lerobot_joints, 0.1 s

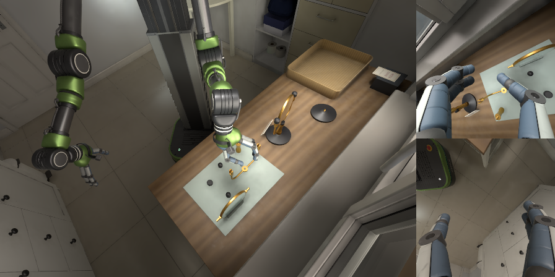R joints -1 50 26 1 -116 1, 647 -212 211, 0 0 -100, 100 0 0, 126, tips 0 -75 146, 12 74 147, -12 74 147. L joints 16 17 95 11 -91 82, 621 420 302, 25 57 -78, 30 -81 -50, 39, tips 0 29 145, 12 -27 146, -12 -27 146. Torso joints 786. Base. Camera 948 405 946, -53 -17 -83, -11 98 -13
{"right_j1.pos": -0.7, "right_j2.pos": 50.0, "right_j3.pos": 25.9, "right_j4.pos": 0.5, "right_j5.pos": -115.9, "right_j6.pos": 0.8, "right_grip.pos": 100, "right_thumb_x.pos": 0.0, "right_thumb_y.pos": -74.8, "right_thumb_z.pos": 145.6, "right_index_x.pos": 11.5, "right_index_y.pos": 73.6, "right_index_z.pos": 146.7, "right_middle_x.pos": -11.5, "right_middle_y.pos": 73.6, "right_middle_z.pos": 146.7, "left_j1.pos": 15.6, "left_j2.pos": 16.8, "left_j3.pos": 95.0, "left_j4.pos": 10.7, "left_j5.pos": -90.6, "left_j6.pos": 81.8, "left_grip.pos": 31, "left_thumb_x.pos": 0.0, "left_thumb_y.pos": 29.1, "left_thumb_z.pos": 145.2, "left_index_x.pos": 11.5, "left_index_y.pos": -27.4, "left_index_z.pos": 146.3, "left_middle_x.pos": -11.5, "left_middle_y.pos": -27.4, "left_middle_z.pos": 146.3, "t1.pos": 786.5, "forward.pos": 0.0, "left.pos": 0.0, "turn_left.pos": 0.0}

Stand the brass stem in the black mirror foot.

{"right_j1.pos": -0.7, "right_j2.pos": 50.0, "right_j3.pos": 25.9, "right_j4.pos": 0.5, "right_j5.pos": -115.9, "right_j6.pos": 0.8, "right_grip.pos": 100, "right_thumb_x.pos": 0.0, "right_thumb_y.pos": -74.8, "right_thumb_z.pos": 145.6, "right_index_x.pos": 11.5, "right_index_y.pos": 73.6, "right_index_z.pos": 146.8, "right_middle_x.pos": -11.5, "right_middle_y.pos": 73.6, "right_middle_z.pos": 146.8, "left_j1.pos": 17.5, "left_j2.pos": 14.4, "left_j3.pos": 99.7, "left_j4.pos": 12.0, "left_j5.pos": -90.1, "left_j6.pos": 91.8, "left_grip.pos": 31, "left_thumb_x.pos": 0.0, "left_thumb_y.pos": 29.3, "left_thumb_z.pos": 145.3, "left_index_x.pos": 11.5, "left_index_y.pos": -27.5, "left_index_z.pos": 146.7, "left_middle_x.pos": -11.5, "left_middle_y.pos": -27.5, "left_middle_z.pos": 146.7, "t1.pos": 786.5, "forward.pos": 0.0, "left.pos": 0.0, "turn_left.pos": 0.0}
